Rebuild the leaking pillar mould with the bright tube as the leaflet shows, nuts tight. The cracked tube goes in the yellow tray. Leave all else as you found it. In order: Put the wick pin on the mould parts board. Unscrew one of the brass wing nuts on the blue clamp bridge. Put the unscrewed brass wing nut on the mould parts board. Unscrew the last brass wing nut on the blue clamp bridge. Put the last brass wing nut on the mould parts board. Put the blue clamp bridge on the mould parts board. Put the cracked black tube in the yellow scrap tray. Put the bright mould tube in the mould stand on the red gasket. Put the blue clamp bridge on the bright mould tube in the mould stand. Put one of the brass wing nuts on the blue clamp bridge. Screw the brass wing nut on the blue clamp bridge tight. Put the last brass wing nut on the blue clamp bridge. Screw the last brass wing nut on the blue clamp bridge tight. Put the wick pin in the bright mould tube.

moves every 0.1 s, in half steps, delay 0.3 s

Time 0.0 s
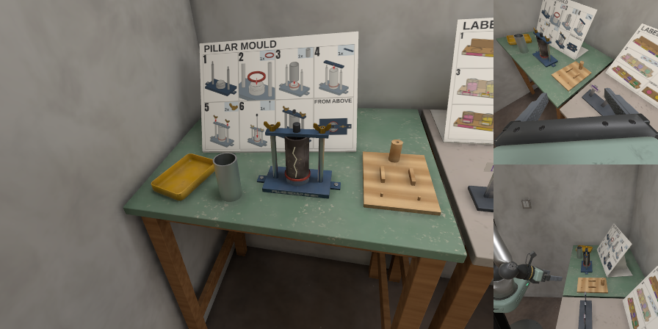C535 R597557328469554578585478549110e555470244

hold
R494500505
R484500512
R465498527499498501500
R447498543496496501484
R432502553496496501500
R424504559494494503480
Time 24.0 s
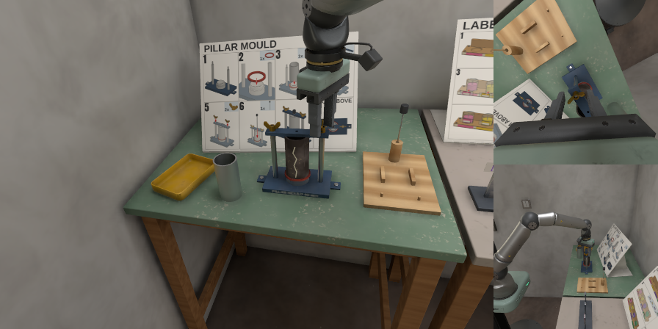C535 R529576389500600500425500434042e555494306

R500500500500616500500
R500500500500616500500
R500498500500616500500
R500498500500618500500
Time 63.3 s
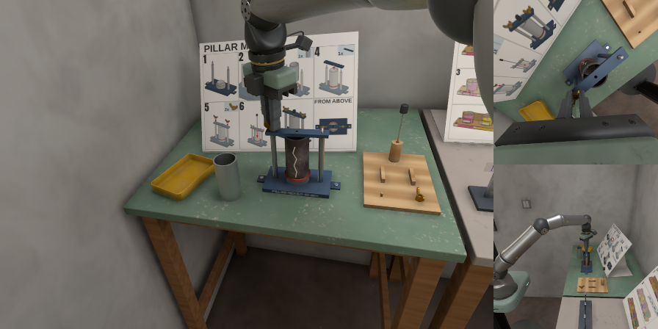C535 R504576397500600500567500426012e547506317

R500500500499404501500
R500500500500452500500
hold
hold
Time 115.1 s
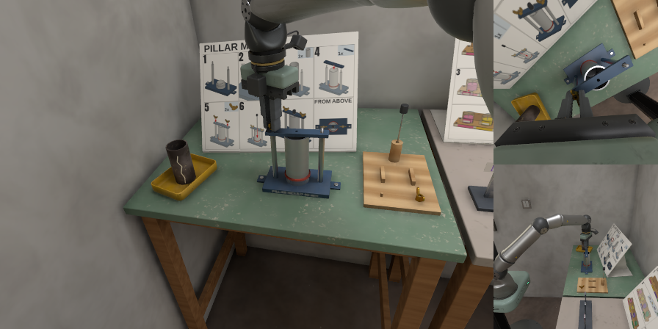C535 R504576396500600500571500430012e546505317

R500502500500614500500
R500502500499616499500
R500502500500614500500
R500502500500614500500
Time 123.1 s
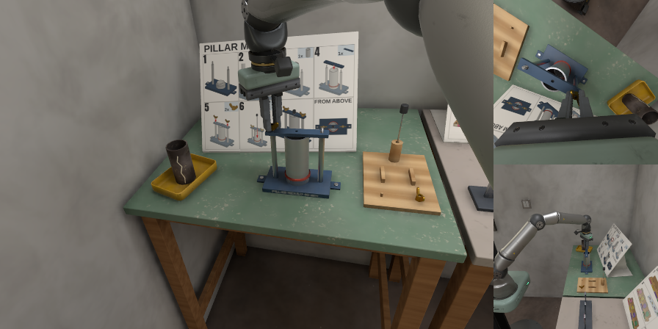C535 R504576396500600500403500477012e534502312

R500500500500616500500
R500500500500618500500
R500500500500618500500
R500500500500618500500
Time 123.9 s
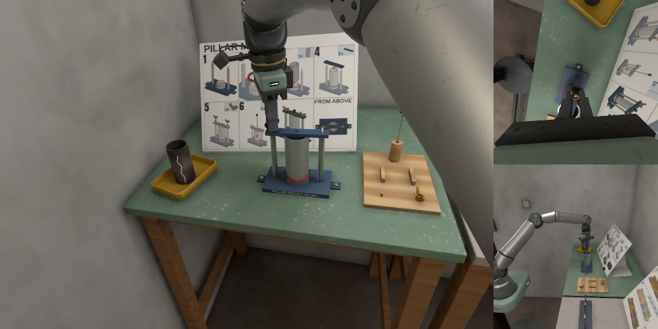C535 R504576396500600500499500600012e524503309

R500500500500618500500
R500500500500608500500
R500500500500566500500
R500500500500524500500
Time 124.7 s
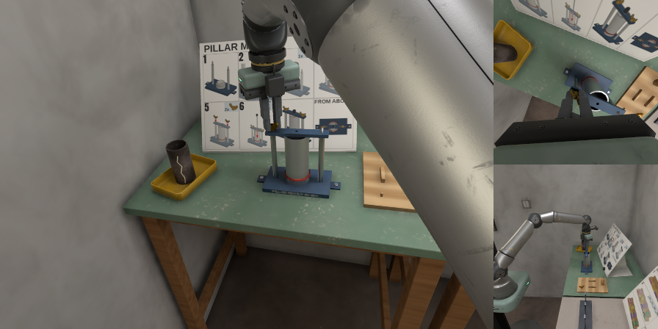C535 R504576396500600500597500526012e517505308

hold
hold
R500500500500492500500
R500500500500452500500
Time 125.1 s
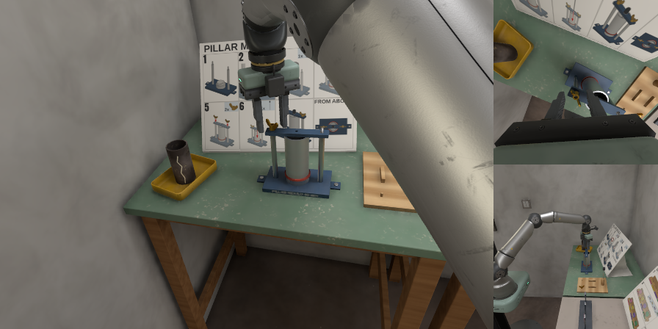C535 R504576396500600500596500527042e517505308

R500500500500406500500
R500500500500386500500
R500498500500384500500
R500498500500384500500
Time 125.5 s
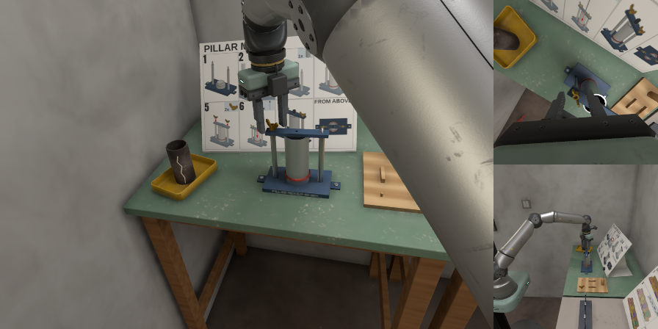C535 R504576396500600500586500551042e518505308

R500500500500382500500
R500502500500382500500
R500500500500384500500
R500500500500384500500
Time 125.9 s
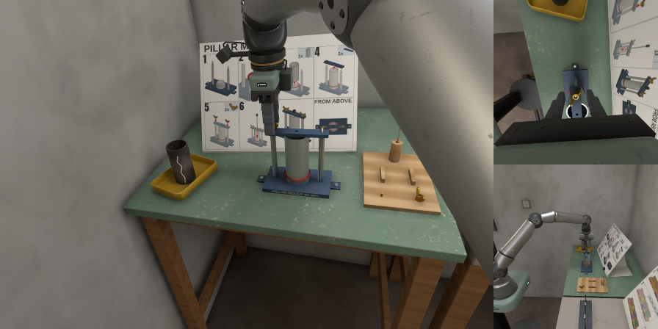C535 R504576397500600500514500599042e523503309

R500500500500382500500
R500500500499382499500
R500500500499384499500
R500500500499384501500
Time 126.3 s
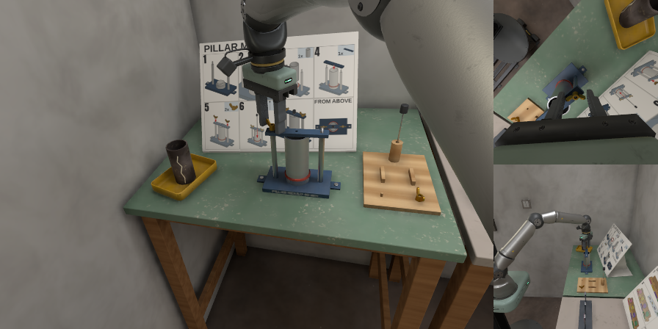C535 R504576397500600501432500573042e528502310

R500500500499384501500
R500500500500384500500
R500500500500384500500
R501500499500382500500
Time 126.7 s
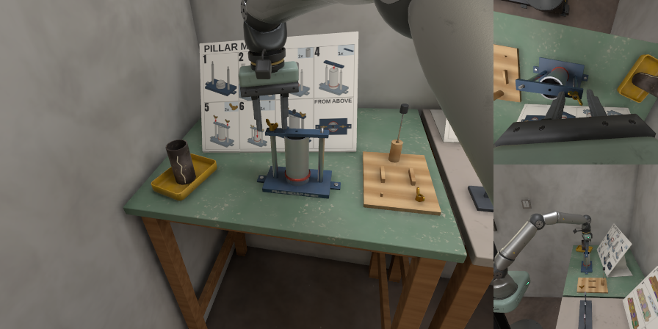C535 R504576396500600500400500492042e533502312

R500500500500382500500
R500500500500384500500
R500500500500384500500
R500500500500382500500
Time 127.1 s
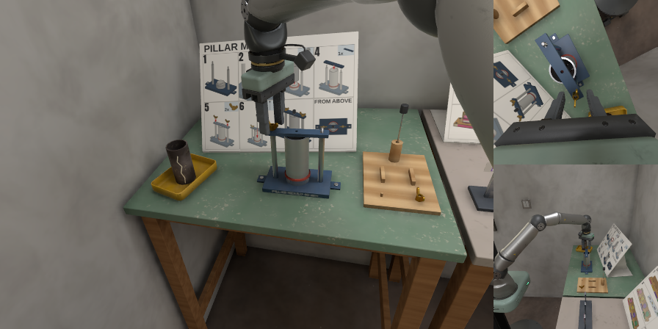C535 R504576396500600500444500417042e538503314

R500500500500382500500
R500500500500384500500
R500500500500384500500
R500502500500384500500
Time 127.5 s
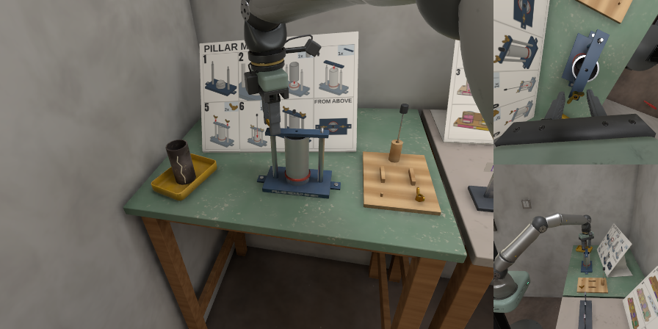C535 R504576396500600500530500405042e542504316

R500500500500384500500
R500500500500382500500
R500500500500390500460
R500500500500434500460
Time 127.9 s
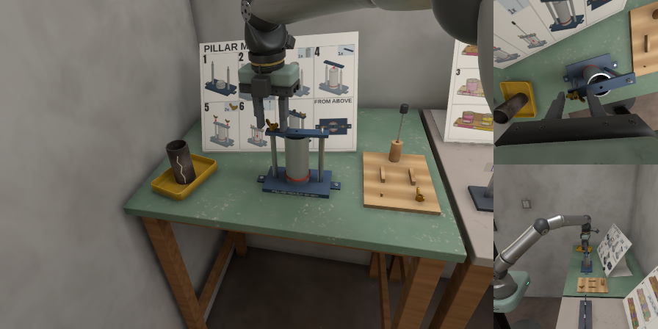C535 R504576396500600500593500464042e547506318

R500500500500478500467
R500500500
R500500500500508500500
R500500500500550500500
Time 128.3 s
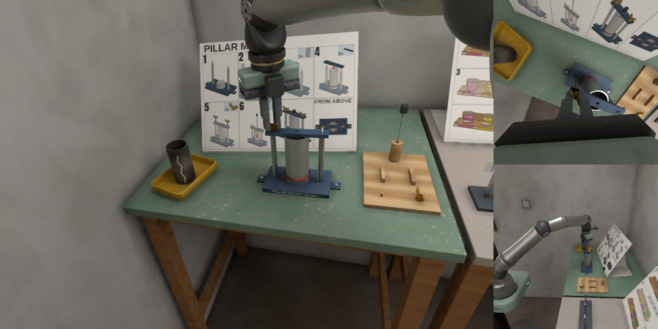C535 R504576396500600500596499526012e550508319

R500500500500594500500
R500500500500614500500
R500500500500618500500
R500500500500618500500
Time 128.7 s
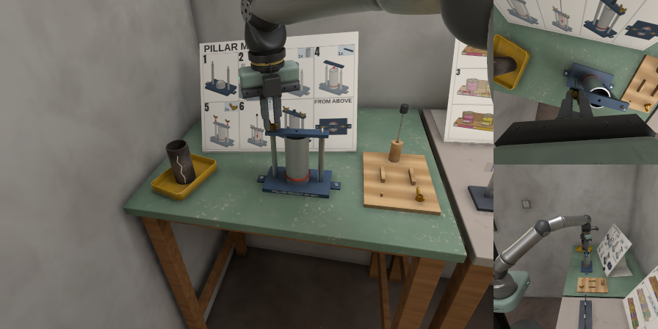C535 R504576396500600500600500501012e550508319

R500500500500616500500
R500500500500616500500
R500500500500618500500
R500500500500618500500
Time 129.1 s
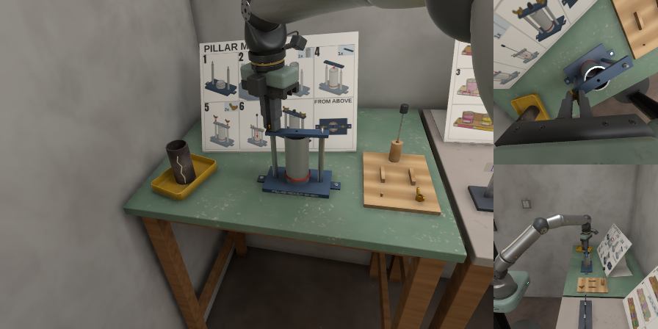C535 R504576396500600500563500422012e545505317

R500500500500618500500
R500500500500616500500
R500500500500616500500
R500500500500618500500
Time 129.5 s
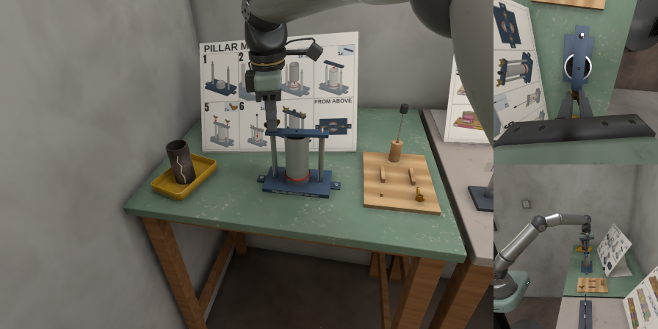C535 R504576396500600500478500402012e541504315

R500500500500618500500
R500502500499616499500
R500502500500616500500
R500500500500618500500
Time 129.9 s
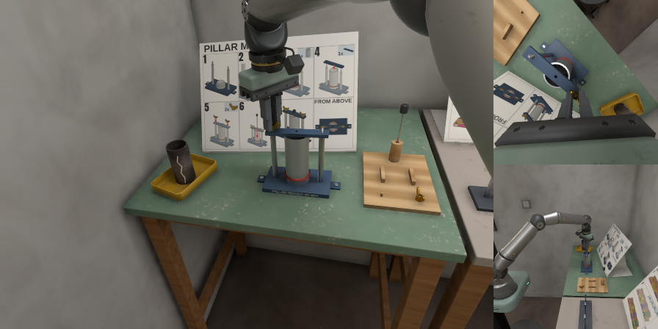C535 R504576396500600500410500456012e536502313

R500500500500618500500
R500500500500616500500
R500502500500616500500
R500502500500618500500
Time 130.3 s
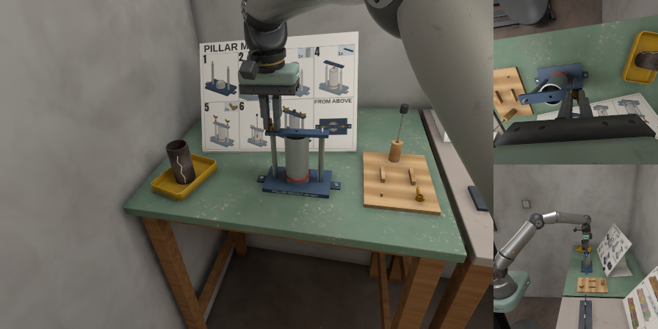C535 R504576396500600500410500543012e531502311

R500502500500618500500
R500502500500618500500
R500502500500616500500
R500502500500616500500
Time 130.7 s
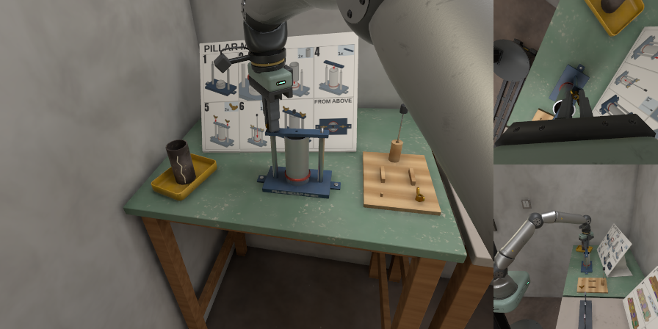C535 R504576396500600500477500597012e526503310

R500502500500618500500
R500502500500618500500
R500502500500608500500
R500500500500568500500
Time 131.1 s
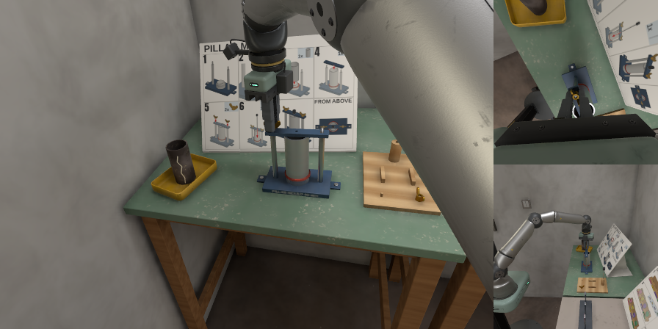C535 R504576396500600500562500579012e521503309

hold
hold
hold
R500500500500500500531
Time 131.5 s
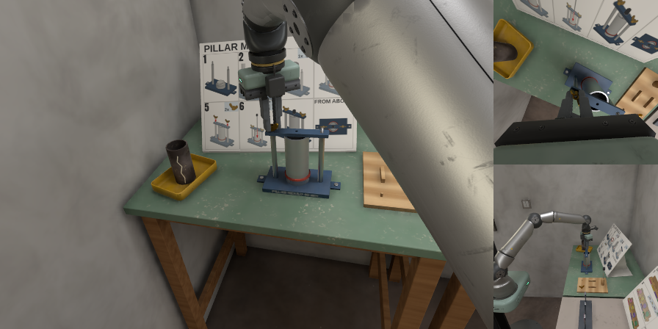C535 R504576396500600500596500527012e517505308

hold
hold
hold
R500500500500474500500
R500500500500426500500
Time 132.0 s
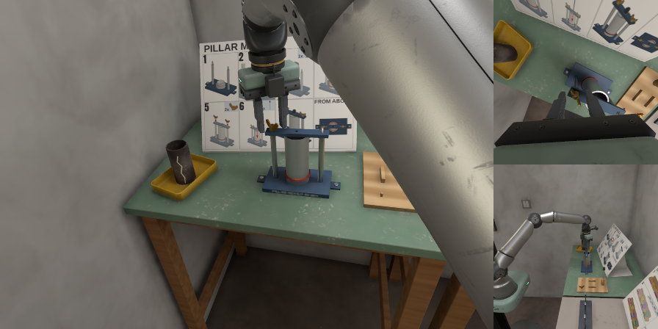C535 R504576396500600500596500527043e517505308

R500500500500394500500
R500500500500384500500
R500500500500382500500
R500500500500382500500
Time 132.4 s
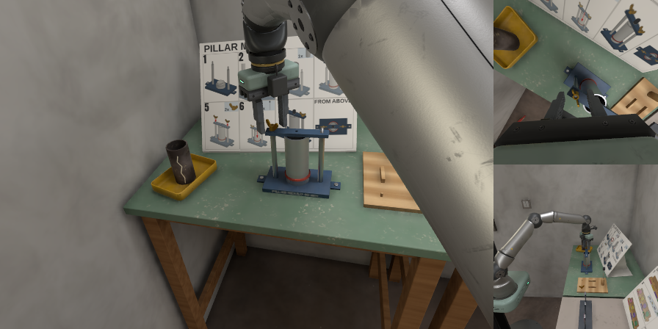C535 R504576396500600500586500551043e518504308

R500500500500384500500
R500500500500384500500
R500500500500382500500
R500500500500382500500
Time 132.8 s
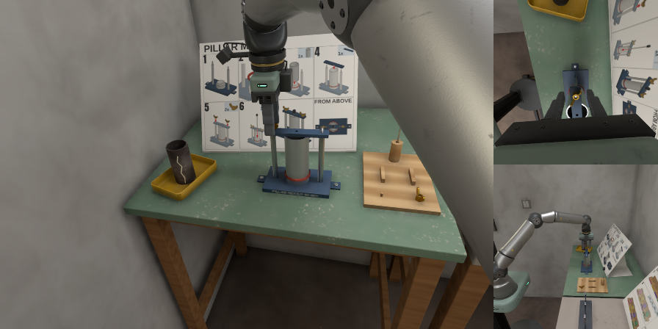C535 R504576396500600500514500599043e523503309

R500500500500384500500
R500500500500384500500
R500500500499384499500
R500500500499384499500
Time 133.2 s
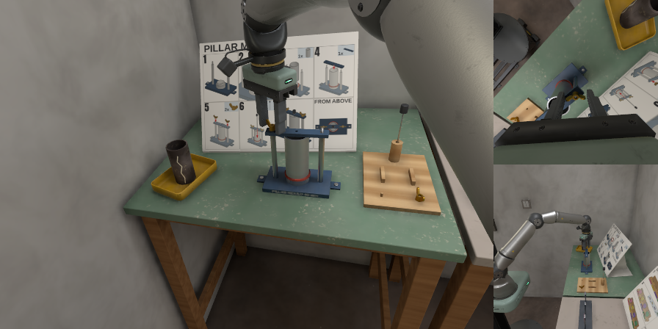C535 R504576396500600500431500573043e528502310

R500500500500382500500
R500500500500382500500
R500500500500384500500
R500500500500384500500
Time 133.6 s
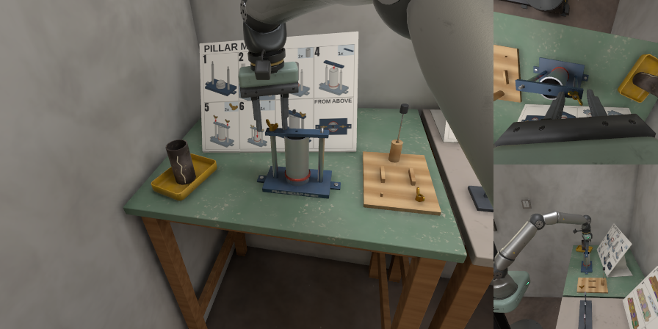C535 R504577396501600500400501492043e533503312

R500500500500382500500
R500500500500382500500
R500500500499384499500
R500500500499384499500
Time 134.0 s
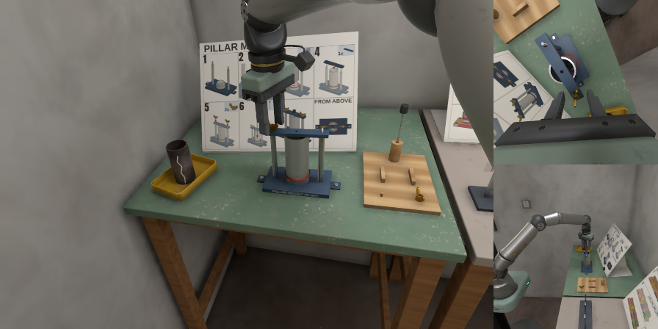C535 R504576396500600501444501417043e538503314

R500502500500384500500
R500500500500382500500
R500500500500382500500
R500500500500384500500
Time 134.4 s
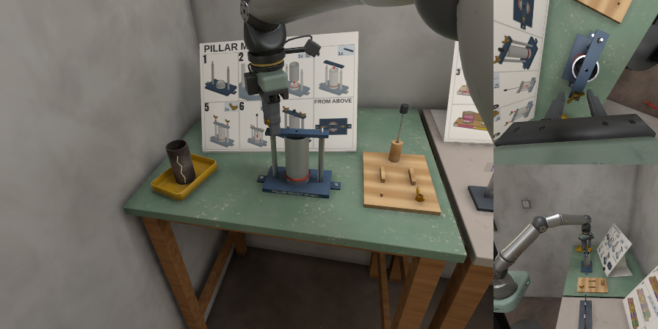C535 R504576396501600500530500405043e543505316

R501500499500384500500
R500500500500382500500
R500502500499410501460
R500500500500458500460
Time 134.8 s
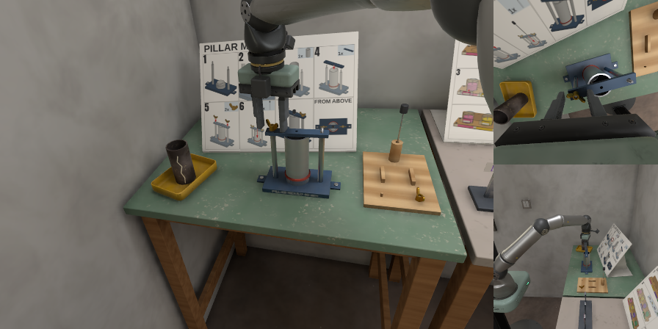C535 R504576396500600500593500464043e547506318

R500500500500490500469
hold
R500500500500528500500
R500500500500574500500
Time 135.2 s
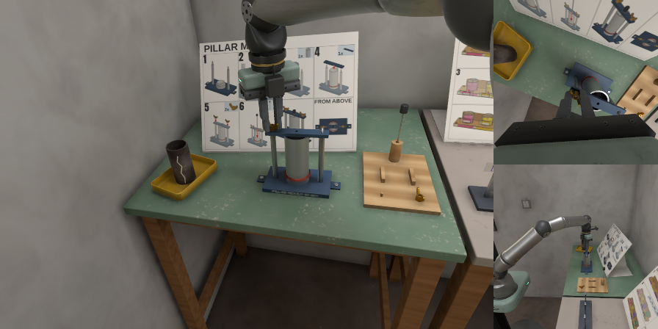C535 R504577396500600500596500527012e551508319

R500500500500606500500
R500500500500616500500
R500500500500618500500
R500500500500618500500
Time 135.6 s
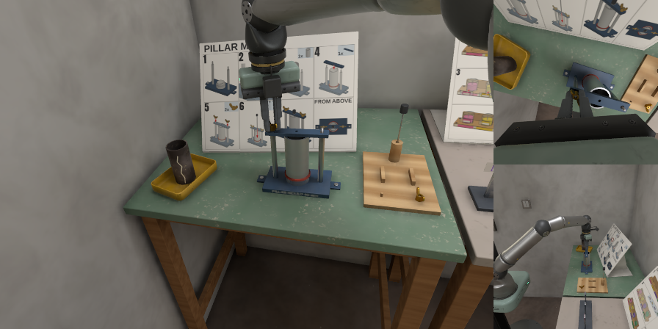C535 R504577396500600500600500501012e549507319

R500500500500618500500
R500500500500618500500
R500500500499616499500
R500500500499616499500
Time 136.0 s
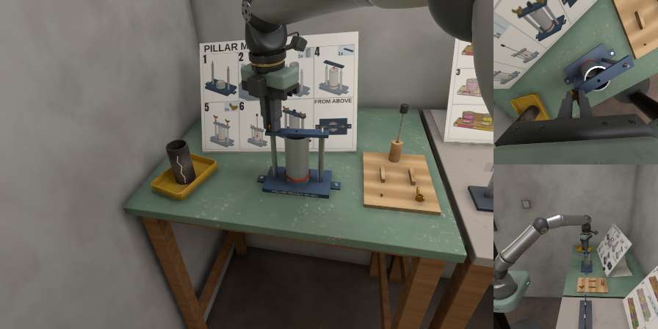C535 R504577396500600500563500422012e545505316

R500500500500618500500
R500500500500618500500
R500500500500616500500
R500500500500616500500
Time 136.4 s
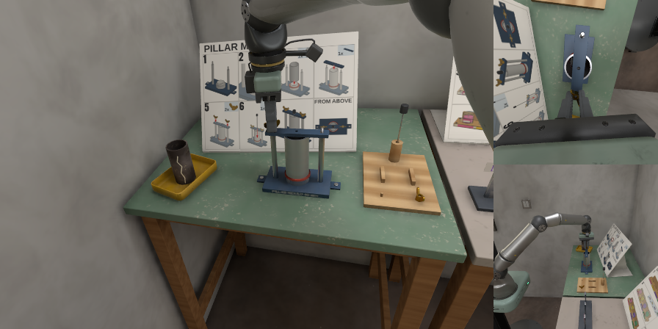C535 R504577396500600500479500402012e540503315

R500500500500618500500
R500500500500618500500
R500500500500618500500
R500500500500616500500
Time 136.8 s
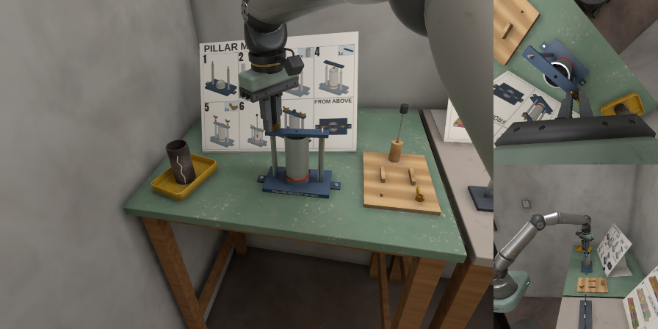C535 R504577397500600500410500455012e535502313

R500500500500616500500
R500500500500618500500
R500500500500618500500
R500500500500616500500
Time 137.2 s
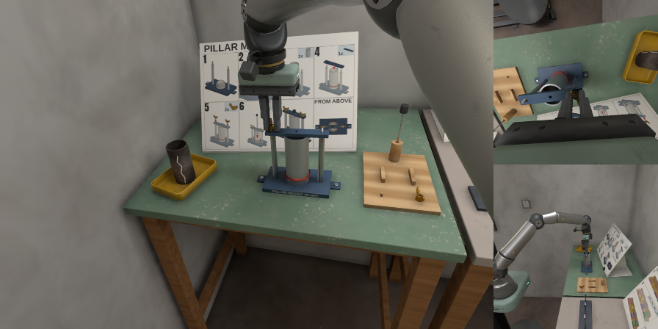C535 R504577397500600500409500542012e530502311

R500500500500616500500
R500500500500618500500
R500500500500618500500
R500500500500616500500
